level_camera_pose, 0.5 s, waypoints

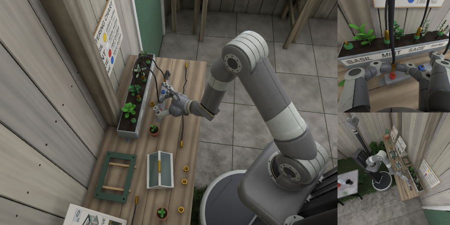R -88 1053 663, -80 44 40, 45 0 89, 6, tips 0 -17 157, 30 99 175, 0 13 159, -30 94 177. Base. Camera 1150, -3 87 50, 100 3 0
R478763416420544540545500589006t500500500i500500500m500500500r500500500 B500500500

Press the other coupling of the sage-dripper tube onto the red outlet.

R478770416420545540545501589000t500518488m500471479
